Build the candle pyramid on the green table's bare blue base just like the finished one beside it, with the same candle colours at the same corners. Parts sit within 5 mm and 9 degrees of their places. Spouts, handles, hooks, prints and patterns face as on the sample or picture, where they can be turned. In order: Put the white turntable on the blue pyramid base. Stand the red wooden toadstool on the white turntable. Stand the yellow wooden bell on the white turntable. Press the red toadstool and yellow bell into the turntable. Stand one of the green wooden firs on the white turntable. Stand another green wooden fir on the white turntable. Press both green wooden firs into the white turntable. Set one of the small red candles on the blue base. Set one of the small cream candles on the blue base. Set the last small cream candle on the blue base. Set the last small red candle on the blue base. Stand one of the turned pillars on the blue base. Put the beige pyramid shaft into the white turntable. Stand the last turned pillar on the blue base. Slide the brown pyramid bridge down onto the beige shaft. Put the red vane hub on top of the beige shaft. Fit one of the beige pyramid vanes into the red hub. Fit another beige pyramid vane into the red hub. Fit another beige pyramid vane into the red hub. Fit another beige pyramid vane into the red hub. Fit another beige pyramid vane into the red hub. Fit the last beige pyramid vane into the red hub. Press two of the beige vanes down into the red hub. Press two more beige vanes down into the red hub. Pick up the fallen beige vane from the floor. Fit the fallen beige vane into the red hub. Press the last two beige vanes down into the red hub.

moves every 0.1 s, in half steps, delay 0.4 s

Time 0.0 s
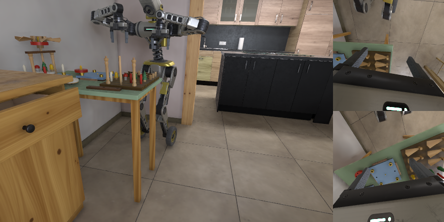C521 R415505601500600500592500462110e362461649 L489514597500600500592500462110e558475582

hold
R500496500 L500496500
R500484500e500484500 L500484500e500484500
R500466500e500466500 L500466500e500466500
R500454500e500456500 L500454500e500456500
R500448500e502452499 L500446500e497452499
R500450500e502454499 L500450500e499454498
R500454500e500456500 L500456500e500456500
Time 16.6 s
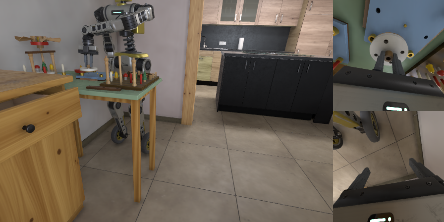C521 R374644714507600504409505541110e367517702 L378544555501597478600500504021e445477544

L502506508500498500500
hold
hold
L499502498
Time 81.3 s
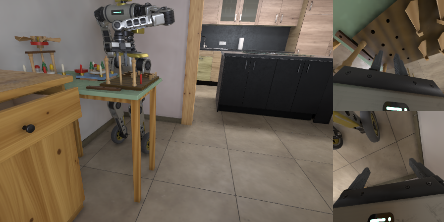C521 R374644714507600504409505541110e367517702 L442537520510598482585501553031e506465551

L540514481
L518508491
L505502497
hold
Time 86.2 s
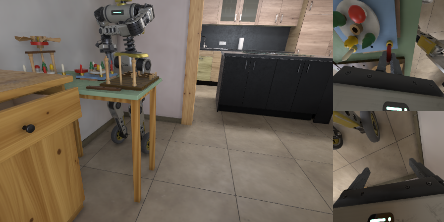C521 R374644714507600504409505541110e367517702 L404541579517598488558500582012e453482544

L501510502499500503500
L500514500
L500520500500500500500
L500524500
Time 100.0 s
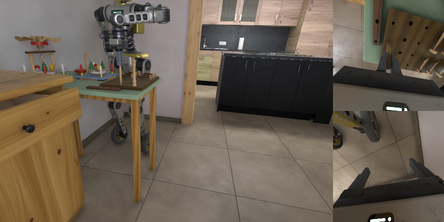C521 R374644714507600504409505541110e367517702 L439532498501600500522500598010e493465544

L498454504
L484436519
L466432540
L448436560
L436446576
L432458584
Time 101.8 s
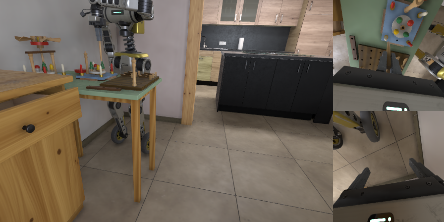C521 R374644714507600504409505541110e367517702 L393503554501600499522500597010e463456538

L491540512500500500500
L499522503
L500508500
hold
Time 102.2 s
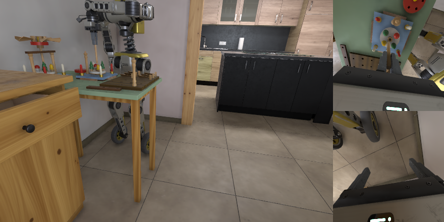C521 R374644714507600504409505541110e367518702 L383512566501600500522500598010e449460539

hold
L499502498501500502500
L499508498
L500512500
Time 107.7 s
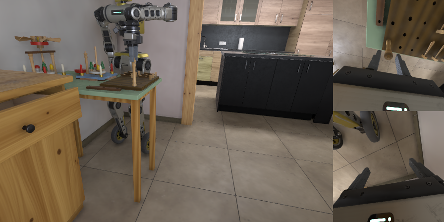C521 R374644714507600504409505541110e366517703 L458529494500600500522500598040e503462549

hold
hold
hold
hold
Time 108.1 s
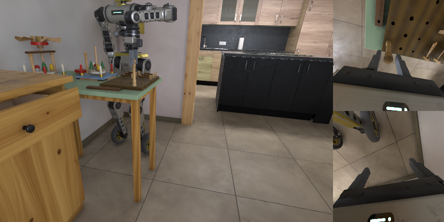C521 R374644715507600504409505541110e366517703 L458530494500600500522500598037e503462549

hold
L500476500
L497456502
L485456518
L471468537
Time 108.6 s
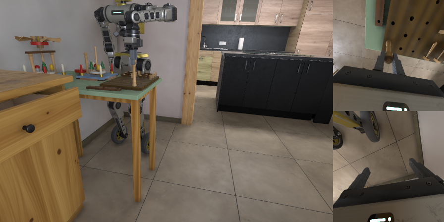C521 R374644714507600504409505541110e367517703 L458530494500600500522500598021e503462549

L448482560
L431490582
L421496593
L418498597
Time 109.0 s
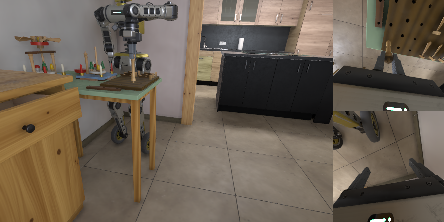C521 R374644714507600504409505541110e367517703 L455521498500600500522500598021e505460549

L418500597
L417502595e460500477
L417502595e449506475
L417502595e441510473
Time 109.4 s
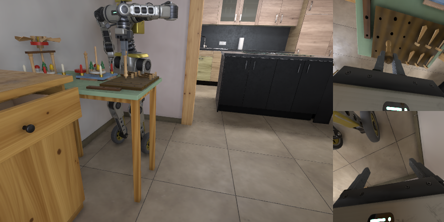C521 R374644714507600504409505541110e367517703 L439520517500600499522501598021e504460549

L420504596e429512473
L422506595
L423508589
L431512579
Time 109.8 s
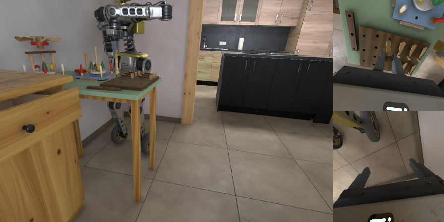C521 R374644714508600504409505541110e367517702 L421520538500600500522500597021e493462543

L451516558
L471516534
L488510514
hold
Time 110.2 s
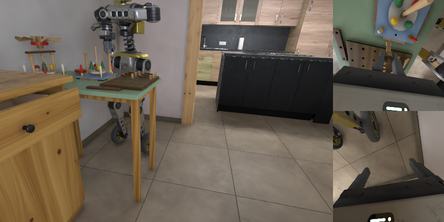C521 R374644714507600504409505541110e367517702 L405522558500600500522500597021e475465539

hold
L500500500
hold
L500504500
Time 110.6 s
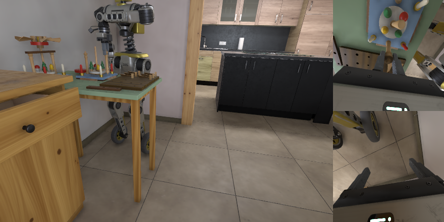C521 R374644715507600504409505541110e367517702 L401524562500600500522500598021e469467539

L502508499
L502512499
L499514498
L500520500
L501524502
L503528501
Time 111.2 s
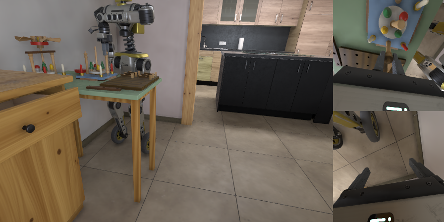C521 R374644714507600504409505541110e367517702 L402526562500600500522500598021e470468539

L503532501
L504528502
hold
hold
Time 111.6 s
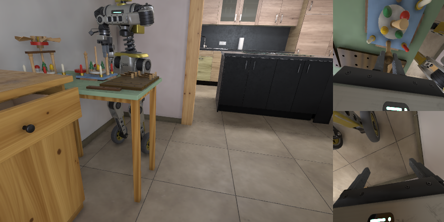C521 R374644715507600504409505541110e367517702 L401529562500600500522500598021e470470539

hold
L502516499
L500506500502500499516
L500502500
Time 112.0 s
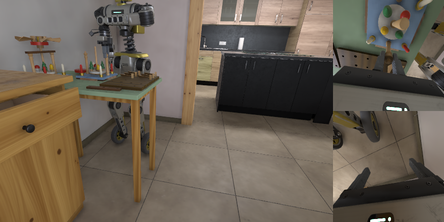C521 R374644714507600504409505541110e367518702 L401529562500600499522501597021e470470539

L500502500
hold
L499494498
L501474497
L501450495
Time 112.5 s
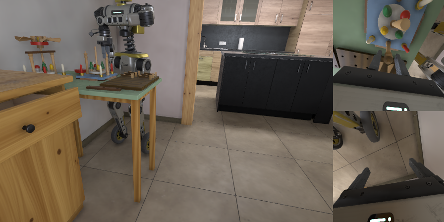C521 R374644714507600504409505541110e367518703 L401529562500600500522500597037e470470539

L505434478
L511432453500498500500
L519462423
L526500400502498499506
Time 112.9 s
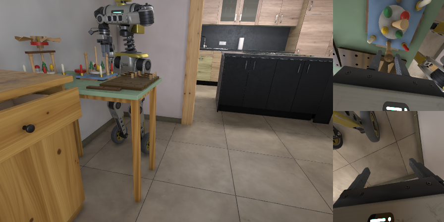C521 R374644715507600504409505541110e367517702 L402524562500600500522500598037e470467539

L527532390500496500500
L527552390e525508506
L525564396500498500500
L524568397
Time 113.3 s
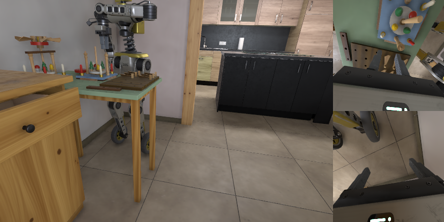C521 R374644715507600504409505541110e367517702 L405516546500600501521499598043e477462539

L525570398498498501500
L523572399498498501500
L524574401498498501500
L523574404498498501500
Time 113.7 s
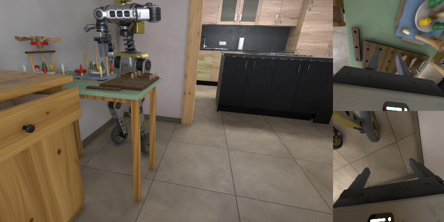C521 R374644715507600504409505541110e367517702 L410528523500600501519499598043e480466540

L521570408
L516566418497498499500
L511554442
L507538465
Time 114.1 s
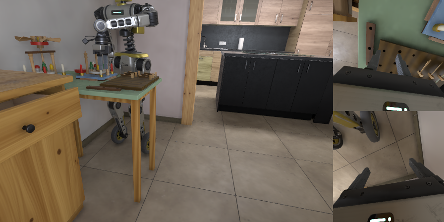C521 R374644714507600504409505541110e367517702 L416544501499600501517499599043e474472540

L502520485
L497506495500498500500
hold
L498500501500500500500
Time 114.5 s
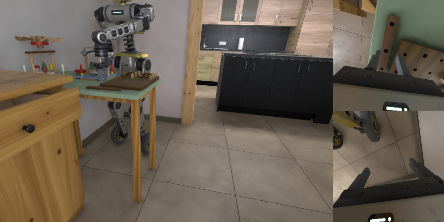C521 R374644714507600504409505541110e367517702 L419555488500600500516500599043e461477541

L500502500
L500516500
L498530501
L498534501
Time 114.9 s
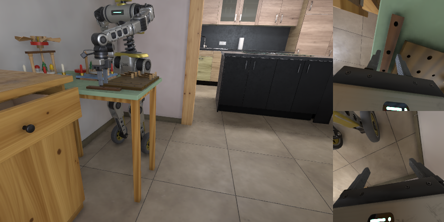C521 R374644714507600504409505541110e367517702 L419556487500600501516500599043e459478542

L500526500497500499500
L500514500
hold
L500502500
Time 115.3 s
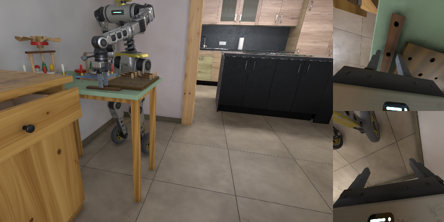C521 R374644714507600504409505541110e367517702 L419561487500600501516499599043e456480543

L498500501500500500460
L500500500500500500460
L500500500500500500466
hold
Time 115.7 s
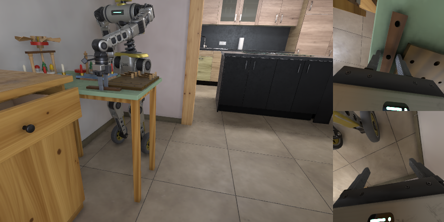C521 R374644714507600504409505541110e367517702 L419563487500600499516501599043e455481543

hold
L500500500
hold
hold
hold
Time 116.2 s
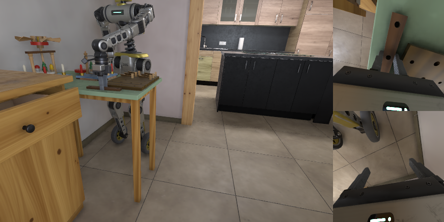C521 R374644714507600504409505541110e367517702 L418563487500600499516501599028e455481543

hold
L498474501
L497446507
L490416522
L481402542501502502500
L470402563
L463414581502502499500
L457428594502502499500
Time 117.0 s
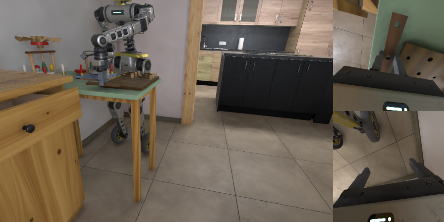C521 R374644714507600504409505541110e367517702 L417552489500600499516501599028e464476541

L453438599
L452442602502502499500
L450444603
L449446604501504502500
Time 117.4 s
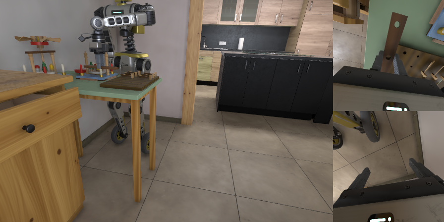C521 R374644714507600504409505541110e367517702 L410534506500600499518501598028e473468539

L449446604
L451448605
L450448603502502499500e446476496
L450452603
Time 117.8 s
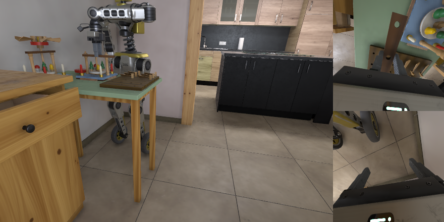C521 R374644714507600504409505541110e367517702 L400521528499600499519501598028e472464538

L452458602500502500500
L459472591
L468488571503502501500
L480510540503502501500
